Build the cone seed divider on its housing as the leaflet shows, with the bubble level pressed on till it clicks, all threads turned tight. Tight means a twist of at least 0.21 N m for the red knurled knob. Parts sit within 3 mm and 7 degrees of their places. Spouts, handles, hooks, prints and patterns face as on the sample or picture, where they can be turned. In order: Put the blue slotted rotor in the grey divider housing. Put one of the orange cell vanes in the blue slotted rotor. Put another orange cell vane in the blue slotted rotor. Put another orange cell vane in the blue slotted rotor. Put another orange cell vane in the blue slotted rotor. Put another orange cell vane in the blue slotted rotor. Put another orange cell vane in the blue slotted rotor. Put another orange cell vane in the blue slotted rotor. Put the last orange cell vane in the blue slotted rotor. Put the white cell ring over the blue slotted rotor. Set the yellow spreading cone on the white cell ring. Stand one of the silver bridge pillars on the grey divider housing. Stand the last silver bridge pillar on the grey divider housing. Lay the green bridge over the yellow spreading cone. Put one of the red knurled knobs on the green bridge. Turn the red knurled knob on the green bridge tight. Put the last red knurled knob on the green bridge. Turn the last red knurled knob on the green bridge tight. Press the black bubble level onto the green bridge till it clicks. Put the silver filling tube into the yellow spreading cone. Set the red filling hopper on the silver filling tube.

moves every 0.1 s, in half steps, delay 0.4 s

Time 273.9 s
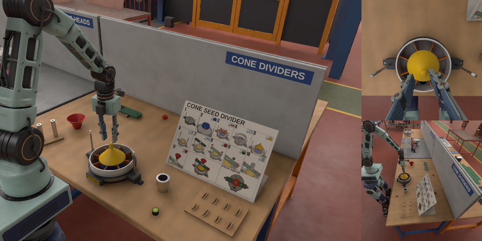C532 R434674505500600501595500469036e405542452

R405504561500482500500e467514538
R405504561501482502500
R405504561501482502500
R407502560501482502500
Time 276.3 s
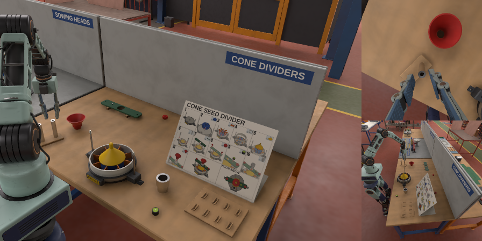C532 R355684556500600500598500519036e376566485

R500518500
hold
hold
hold
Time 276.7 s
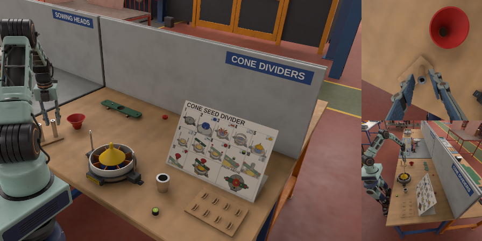C532 R355693555500600500598500519036e376570488

R502500499500500500473
hold
R500500500
hold
hold
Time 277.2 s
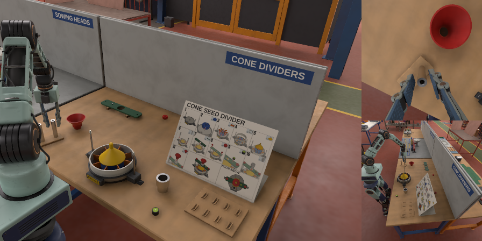C532 R355694555500600500598500519036e376570488

hold
hold
hold
R500486500
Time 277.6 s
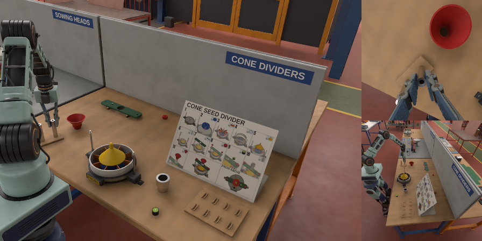C532 R355694555500600500598500519019e376570488

R502470499
R505450496
R513438485500504500500
R535436463500510500500
R557446439500514500500
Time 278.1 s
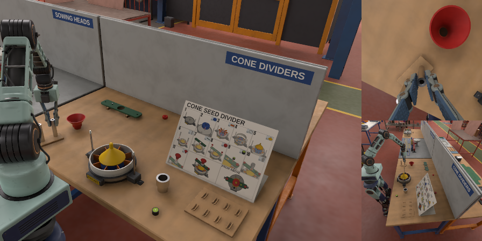C532 R355691555500600500598500519019e376569487

R570458424498518501500
R574470420497518499500
R574476420497518499500
R577474421497520499500
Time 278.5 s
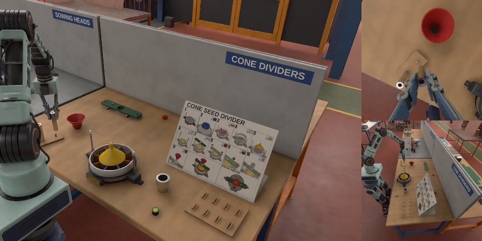C532 R361680550500600501599500514019e379561481

R578472422497520499500
R581474423497518499500
R583474429497518499500
R586474434499520498500
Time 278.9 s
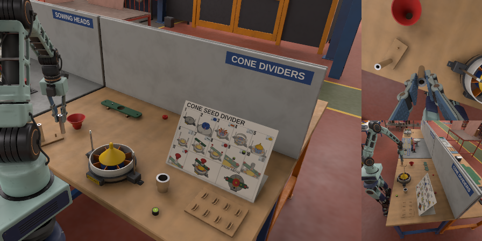C532 R377673533500600501600500500019e386548466

R589474441499520498500
R595472443497518499500
R599472448497520499500
R600474454499520498500
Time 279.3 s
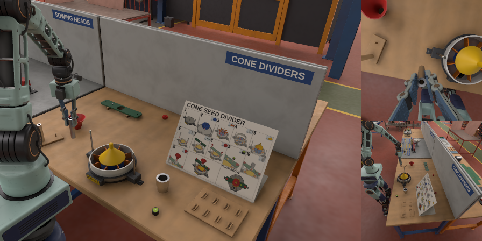C532 R397666515500600501599500484019e393539448

R600474458499518498500
R602474464499518498500
R604474467499520498500
R606474471499520498500
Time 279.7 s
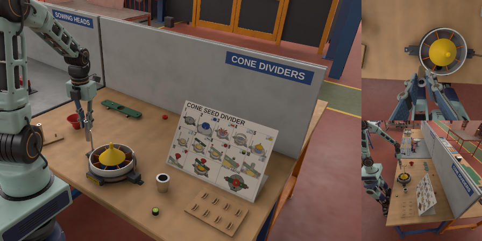C532 R418660503500600501595500470019e397536437

R608474470499518498500
R605478469497518499500
R595494472499518498500
R582510476499514498500e523510533
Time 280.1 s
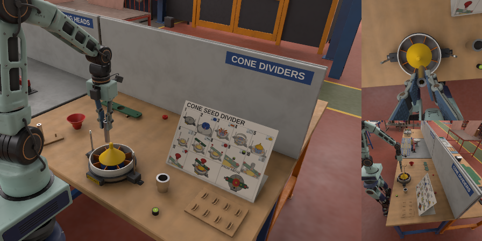C532 R440655496500600501590500456019e400536434

R553522485499508498500e517510532
R522528496e510508522
R504522500501502497500e505504511
R498510501
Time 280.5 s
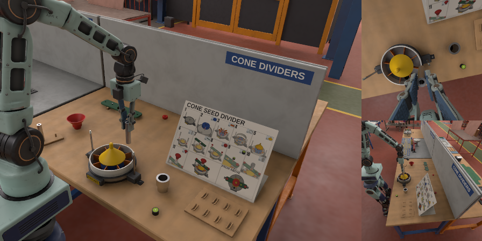C532 R459653490500600500584500446019e404537437

hold
hold
hold
R494504492
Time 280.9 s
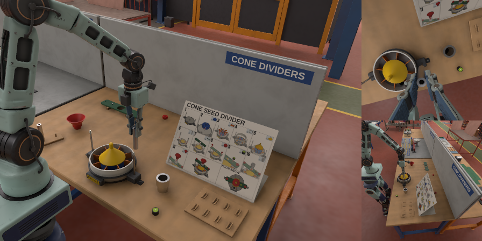C532 R464657489501600500583499444019e407539442

R489508487
R491510486501498502500
R494512492
R497514495
R499518498
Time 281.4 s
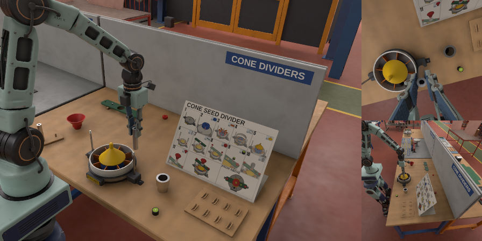C532 R463658488501600500583499444019e407538442

R500532500
R500548500
R500558500
R500562500
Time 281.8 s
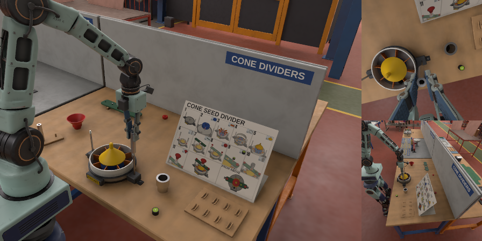C532 R462661487500600500583500444019e408539442

R498562501
R498562501
R500558500
R500552500
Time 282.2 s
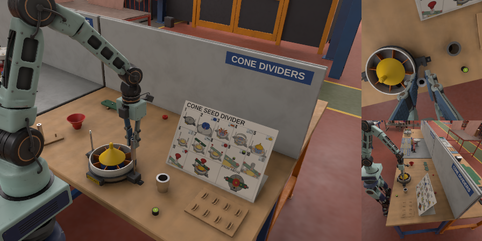C532 R462670487500600500583500444019e411541447

R500538500
R500522500
R500508500
hold
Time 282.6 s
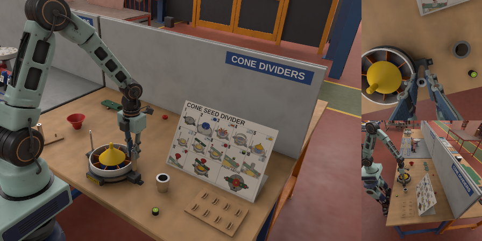C532 R462684487500600500583500444019e416545455

hold
R500500500500500500519
hold
hold
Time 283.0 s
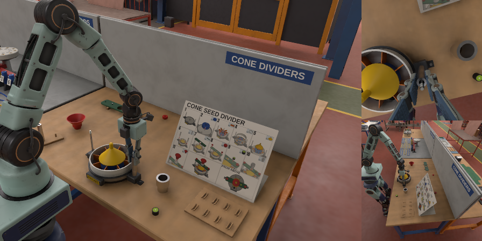C532 R462689487500600500583500444019e419548459

R500500500
hold
hold
hold
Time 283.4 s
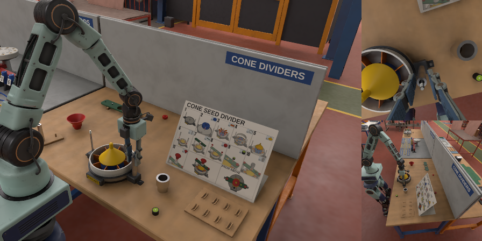C532 R462689487500600500583500444036e419548459

hold
R500488500
R500472500
R500456500
R498446501
R493438503
R482436509498498501500
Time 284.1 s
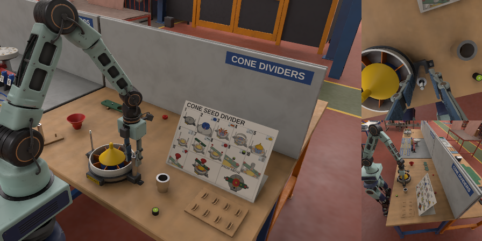C532 R462689487500600500583500444038e419547458

R451452524498490501500
R422472540500484500500
R405488548500482500500
R402498550500482500500
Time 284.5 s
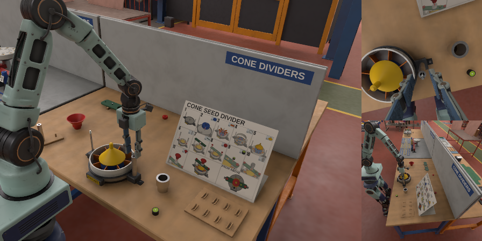C532 R461675487500600501583500444038e411541449

R398504551498480501500
R397504550498480501500
R399504549501482502500
R397504550501482502500
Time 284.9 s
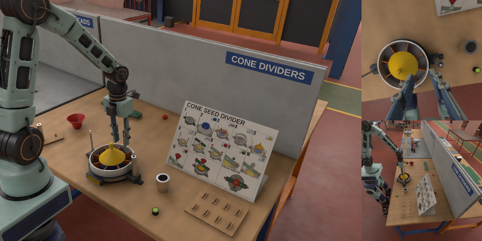C532 R447670494500600500588500453038e405539446

R398504551501480502500
R400504551501480502500e469508524
R402504550501482502500e467510525
R400502551501482502500
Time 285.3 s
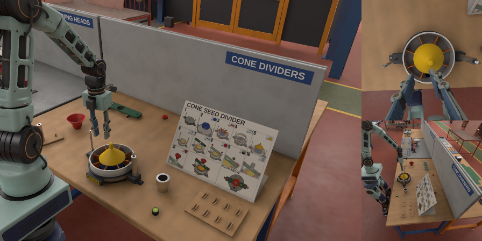C532 R425671505501600500594499466038e399539448

R401504548501480502500
R400504551501480502500
R399504549501482502500
R399502549501482502500
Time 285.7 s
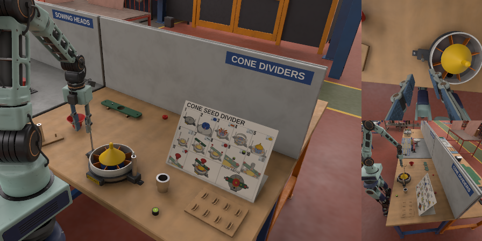C532 R403671516501600500598499480038e392541453

R400502551500480500500
R400504551500480500500
R400506551503480501500
R401508548503482501500
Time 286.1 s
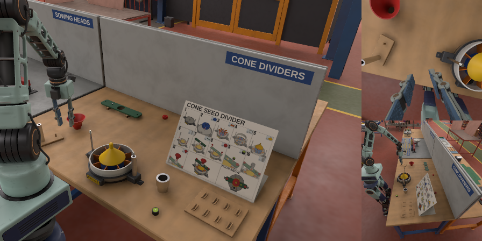C532 R381672526500600499600500494038e386545460

R412520543501484502500
R426532536501486502500
R458536523
R482530509503496501500
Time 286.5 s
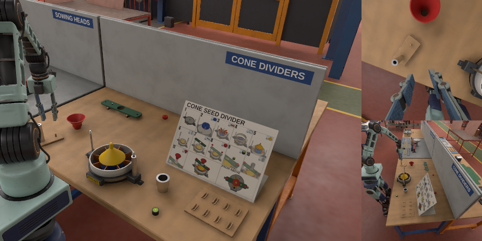C532 R359673537501600499600499509038e378551469

R498516501
hold
hold
hold
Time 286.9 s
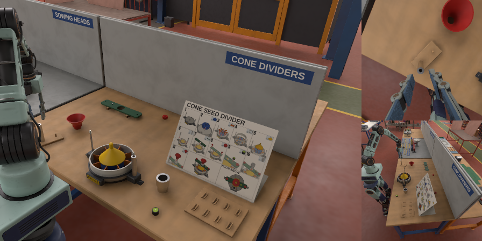C532 R343679545501600499598499518038e370560477

R501508502
R501520502498500501500
R500534500
R502542499
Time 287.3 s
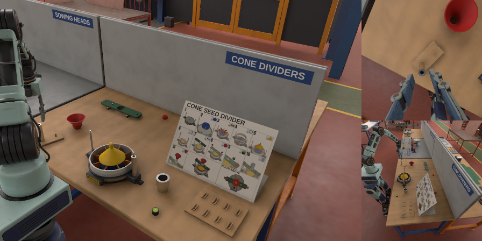C532 R343681545500600500598500519038e370561478

R502542499
R500540500501500502500e490516511
R500528500
R500516500
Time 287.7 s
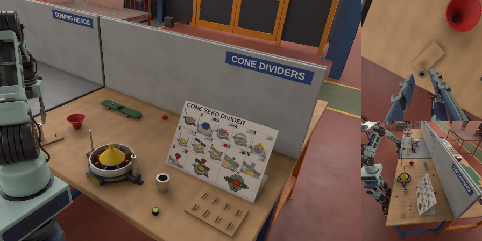C532 R343686545500600499598500519038e369564481

R500506500
R500502500
hold
R500500500500500500472
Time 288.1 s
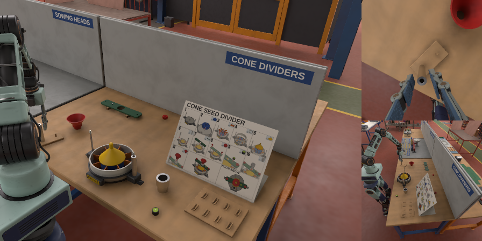C532 R343693545499600500598501519038e368567483

hold
hold
hold
hold
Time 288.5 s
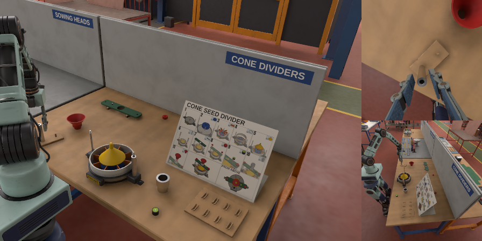C532 R343694545499600500598501519038e368567483

hold
hold
hold
R500488500
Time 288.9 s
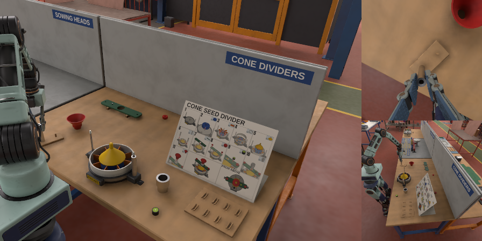C532 R343694545499600500598501519019e368567483

R500474500
R504454500
R512442497500502500500
R535434490500508500500
R562434481500514500500
R584440475500518500500
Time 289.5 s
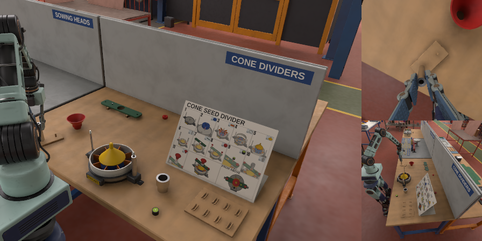C532 R343691545499600500598501519019e368565482

R591452472498520501500
R591456472497522499500
R592458473497520499500
R592458473499520498500
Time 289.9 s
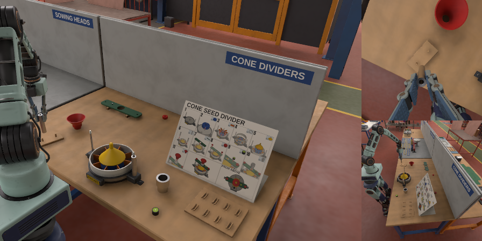C532 R353676542499600501599501512019e376554472

R595458472500520500500
R595456472500522500500
R593456473497522499500
R592458473497520499500
